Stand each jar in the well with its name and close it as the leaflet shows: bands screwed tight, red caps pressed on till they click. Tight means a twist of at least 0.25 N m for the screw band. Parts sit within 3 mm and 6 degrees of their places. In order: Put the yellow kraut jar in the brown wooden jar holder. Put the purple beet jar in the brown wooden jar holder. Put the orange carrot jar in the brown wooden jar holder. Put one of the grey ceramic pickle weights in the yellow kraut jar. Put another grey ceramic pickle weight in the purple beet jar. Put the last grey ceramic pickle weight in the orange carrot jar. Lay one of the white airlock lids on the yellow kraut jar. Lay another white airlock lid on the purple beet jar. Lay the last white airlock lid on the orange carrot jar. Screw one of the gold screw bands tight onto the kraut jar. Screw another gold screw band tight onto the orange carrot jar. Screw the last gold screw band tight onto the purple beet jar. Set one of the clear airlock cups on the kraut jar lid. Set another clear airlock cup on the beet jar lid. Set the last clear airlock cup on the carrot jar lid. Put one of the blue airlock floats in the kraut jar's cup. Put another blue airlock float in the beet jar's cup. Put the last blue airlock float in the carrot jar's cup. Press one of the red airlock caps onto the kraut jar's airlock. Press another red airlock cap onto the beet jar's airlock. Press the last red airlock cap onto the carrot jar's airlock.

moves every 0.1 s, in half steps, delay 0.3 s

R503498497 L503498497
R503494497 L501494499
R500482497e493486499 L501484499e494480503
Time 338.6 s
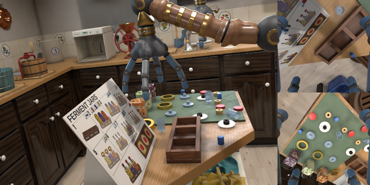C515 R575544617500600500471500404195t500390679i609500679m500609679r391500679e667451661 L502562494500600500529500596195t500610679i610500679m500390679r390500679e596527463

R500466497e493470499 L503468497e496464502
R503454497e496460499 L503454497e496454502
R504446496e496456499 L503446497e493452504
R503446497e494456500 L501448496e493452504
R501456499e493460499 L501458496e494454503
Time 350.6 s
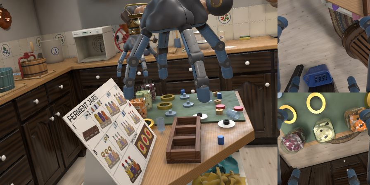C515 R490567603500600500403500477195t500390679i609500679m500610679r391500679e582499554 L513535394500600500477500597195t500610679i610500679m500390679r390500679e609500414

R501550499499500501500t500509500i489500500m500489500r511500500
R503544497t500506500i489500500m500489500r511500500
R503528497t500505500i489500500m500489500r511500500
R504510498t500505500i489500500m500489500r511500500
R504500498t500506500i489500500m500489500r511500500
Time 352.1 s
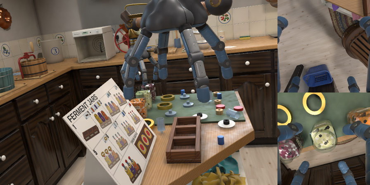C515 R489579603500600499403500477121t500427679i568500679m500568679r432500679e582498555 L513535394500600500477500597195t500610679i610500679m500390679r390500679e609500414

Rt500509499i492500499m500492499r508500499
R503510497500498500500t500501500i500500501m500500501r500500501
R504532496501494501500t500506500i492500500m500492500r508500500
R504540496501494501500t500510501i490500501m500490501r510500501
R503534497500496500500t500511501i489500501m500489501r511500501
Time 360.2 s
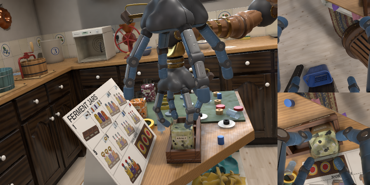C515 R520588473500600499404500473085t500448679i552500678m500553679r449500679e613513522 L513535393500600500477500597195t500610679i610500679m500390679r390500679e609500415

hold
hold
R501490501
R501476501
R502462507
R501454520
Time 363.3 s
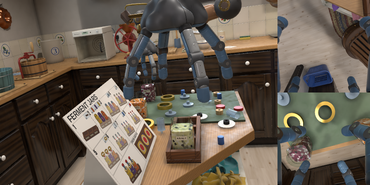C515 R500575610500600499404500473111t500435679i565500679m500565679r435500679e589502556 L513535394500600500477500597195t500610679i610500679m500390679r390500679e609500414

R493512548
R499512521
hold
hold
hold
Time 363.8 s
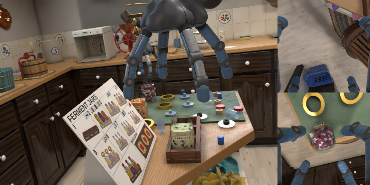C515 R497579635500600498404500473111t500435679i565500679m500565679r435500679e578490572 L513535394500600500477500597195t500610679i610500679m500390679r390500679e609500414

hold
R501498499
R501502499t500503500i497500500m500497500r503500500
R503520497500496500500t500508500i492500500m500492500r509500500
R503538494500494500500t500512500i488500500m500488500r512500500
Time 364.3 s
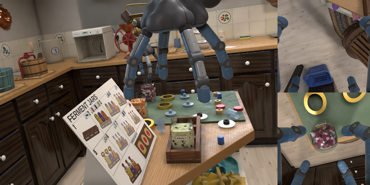C515 R497579636500600500404500474111t500435679i565500679m500565679r435500679e578490572 L513535393500600500477500597195t500610679i610500679m500390679r390500679e609500414

R503538494t500512500i488500500m500488500r512500500
R503526497t500512500i488500500m500488500r512500500
R504512498t500512500i488500500m500488500r513500500
Rt500512500i488500500m500488500r513500500
Rt500505500i488500500m500488500r511500500
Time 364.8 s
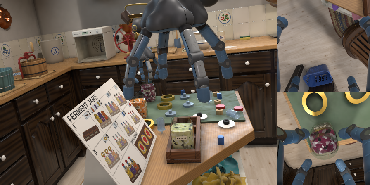C515 R496587636500600499404500471090t500446679i555500679m500556679r445500679e576488574 L513535394500600500477500597195t500610679i610500679m500390679r390500679e609500414

Rt500505500i495500500m500495500r506500500
Rt500502499i499500499m500499499r502500499
Rt500512495i486500494m500487494r515500493
Rt500520491i473500488m500473488r528500487
R503492497t500525488i465500483m500466483r535500482
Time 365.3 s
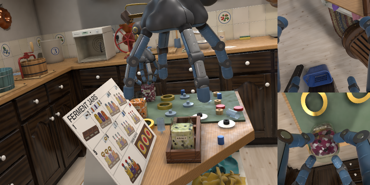C515 R496589636500600500404500471064t500458679i542500680m500542680r459500680e576487575 L513535394500600500477500597195t500610679i610500679m500390679r390500679e609500414

R503480497t500526488i464500482m500464482r536500481
R503466491i464499482r536500481
R506456467
R516448436
R524456407
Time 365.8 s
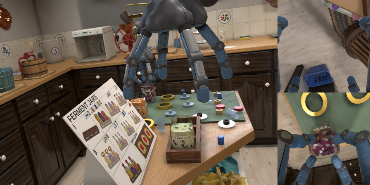C515 R497588636500600500404500471060t500461678i541501678m500540678r461500678e577488574 L512535394500600500477500597195t500610679i610500679m500390679r390500679e609500414

R524464389
R525472382
R526474384
R526478384
R527478383
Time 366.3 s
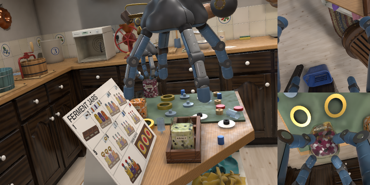C515 R501577613499600501404500471060t500461678i541501678m500540678r461500678e588501558 L513535393500600500477500597195t500610679i610500679m500390679r390500679e609500414

R527478383
R527480380
R527482380499502499500
R527482383
R528484382
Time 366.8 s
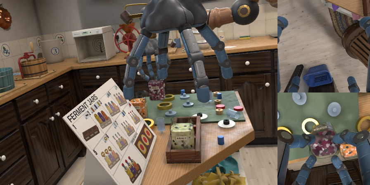C515 R508572581499600501404500471060t500461678i541501678m500540678r461500678e605511544 L513535394500600500477500597195t500610679i610500679m500390679r390500679e609500414

R527486380
R527488380
R525490382
R527496380
R527500380
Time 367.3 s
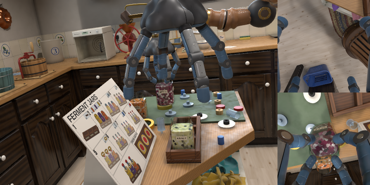C515 R515569549500600501404500472060t500461678i541501678m500540678r461500678e617515537 L513535394500600500477500597195t500610679i610500679m500390679r390500679e609500415

R525504382497502500500
R524510383
R523518390
R519522406
R513520436
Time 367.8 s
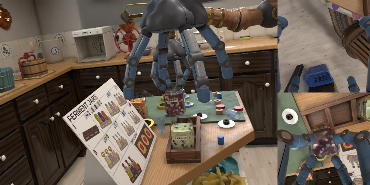C515 R522570516500600500404500473060t500461678i541501678m500540678r461500678e624516533 L513535393500600500477500597195t500610679i610500679m500390679r390500679e609500415

R507516466
R504508487
hold
hold
Rt500525488i465498482m502465482
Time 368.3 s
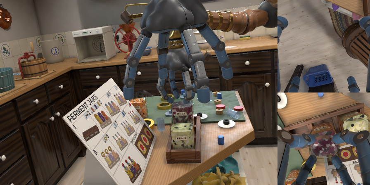C515 R525577497500600500404500473060t500461678i541501678m500540678r461500678e625516530 L513535393500600500477500597195t500610679i610500679m500390679r390500679e609500415

hold
R503496500500498500500
R503500500500496497500
R503506500500496497500
R501510501500498500500
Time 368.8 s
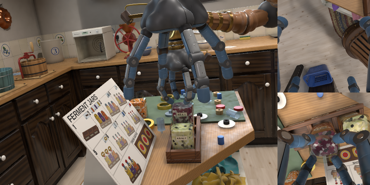C515 R525577497500600499404500473060t500461678i541500678m500540678r461500678e625516530 L513535393500600500477500597195t500610679i610500679m500390679r390500679e609500415

R503512500
R503510500
R503504500
hold
hold
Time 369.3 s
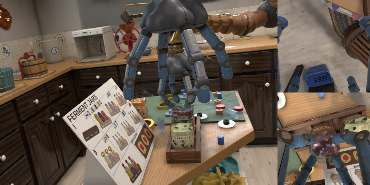C515 R525581497501600499404501471060t500461678i541500678m500540678r461500678e624516530 L513535393500600500477500597195t500610679i610500679m500390679r390500679e609500415

hold
R503504500
R503516500
R504518501
R503514500
R503510500
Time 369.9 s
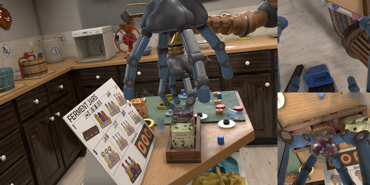C515 R525583497501600499404501471060t500461678i541500678m501540678r461500678e625516530 L513535393500600500477500597195t500610679i610500679m500390679r390500679e609500415

R503504500
Ri464499481m500465482r535498481
R501496501
hold
hold
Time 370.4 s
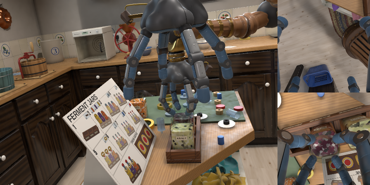C515 R525588497501600499404501471060t500461678i541500678m501540678r461500678e625516530 L513535393500600500477500597195t500610679i610500679m500390679r390500679e609500415

R503498500t500519492i472499487m500472488r528499487
Rt500507498i490500497m500490497r510500497
Rt500499500i501500500m500501500r499500500
Rt500499500i501500500m500501500r499500500
Rt500499500i501500500m500502500r498500500
Rt500498499i501500499m500502499
Rt500495500i505500500m500505500r493500500
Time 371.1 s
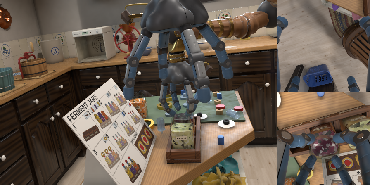C515 R526588497501600499404501471064t500459679i543500679m500542679r459500679e625516530 L513535393500600500477500597195t500610679i610500679m500390679r390500679e609500415

Rt500488500i512500500m500511500r488500500
Rt500484500i517500500m500516501r483500500
Rt500482500i518500500m500519501r481500500
hold
Rt500493500m500508500
hold
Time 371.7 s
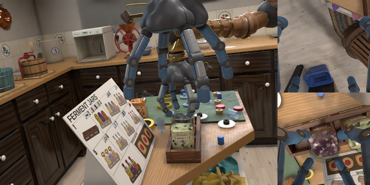C515 R526588497501600499404501471091t500444679i556500679m500555679r445500679e625516530 L513535393500600500477500597195t500610679i610500679m500390679r390500679e609500415

hold
R501496501
R501482501
R501468501
R496458510
R487454526
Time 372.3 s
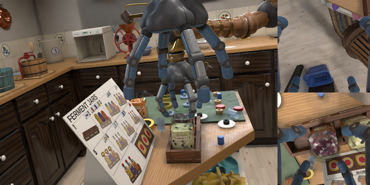C515 R525587497501600499404501471111t500435679i565500679m500566679r435500679e625516530 L513535393500600500477500597195t500610679i610500679m500390679r390500679e609500415

R468462558
R449474587
R440482600
R439488604
R440492605501500501500
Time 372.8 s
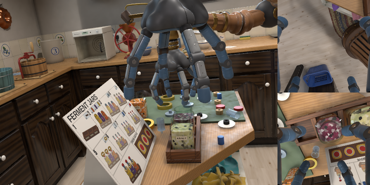C515 R520577506501600499404501471111t500435679i565500679m500566679r435500679e622516531 L513535393500600500477500597195t500610679i610500679m500390679r390500679e609500415

R441494604
R441496604
R440498603
R441498604
R440500603
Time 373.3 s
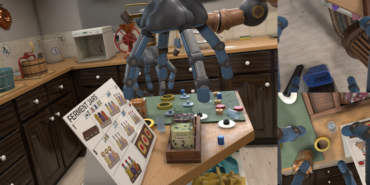C515 R503575536501600499405501470111t500435679i565500679m500566679r435500679e608512534 L513535393500600500477500597195t500610679i610500679m500390679r390500679e609500414

R444504598502500504500
R449508587
R468514558
R484514529
R496510510
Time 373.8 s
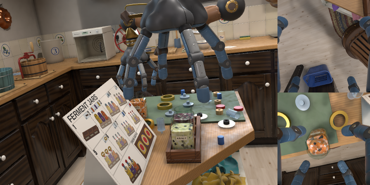C515 R486577564501600499405500470111t500435679i565500679m500566679r435500679e590505541 L513535394500600500477500597195t500610679i610500679m500390679r390500679e609500415

hold
hold
hold
hold
hold
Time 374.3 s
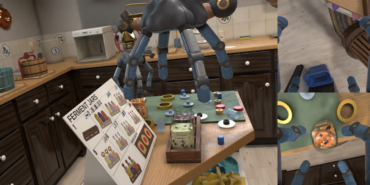C515 R482579571500600499405500470111t500435679i565500679m500566679r435500679e584501545 L513535394500600500477500597195t500610679i610500679m500390679r390500679e609500415

hold
R504496496
hold
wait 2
R503520497500498500500t500505500i495500500m500494500r506500500
R501542496501496499500t500511500i489500500m500489500r511500500
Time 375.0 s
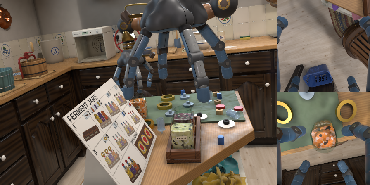C515 R482579570500600499405500470111t500435679i565500679m500566679r435500679e584501545 L513535394500600500477500597195t500610679i610500679m500390679r390500679e609500415

R503540497t500512500i488500500m500488500r512500500
R503526497t500512500i488500500m500488500r512500500
R506514497t500512500i488500500m500487500r512500500
Rt500512500i488500500m500487500r512500500
Rt500512500i488500500m500487500r512500500
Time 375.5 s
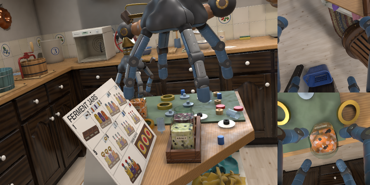C515 R482586570501600500405501469094t500444679i557500679m500557679r443500679e582500545 L513535394500600500477500597195t500610679i610500679m500390679r390500679e609500415

Rt500502499i497500499m500496499r504500499
Rt500509496i486500495m500485494r515500494
R501498499t500518491i474500488m500472486r527500487
Rt500525489i465500483m500463481r536500482
R503492500m500465482r534500483
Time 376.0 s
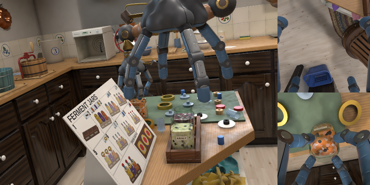C515 R482588570500600500405500469064t500459679i542500679m500542680r458500679e583500545 L513535394500600500477500597195t500610679i610500679m500390679r390500679e609500415

R504482498i467500484
R507466496
R525450485
R548438471
R572444455
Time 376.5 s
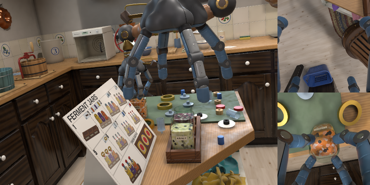C515 R482588570501600500405501469060t500461677i540500677m500540678r460500677e583500545 L513535394500600500477500597195t500610679i610500679m500390679r390500679e609500415

R586454440
R589470430
R585478426
R584486422499500499500
R579492418
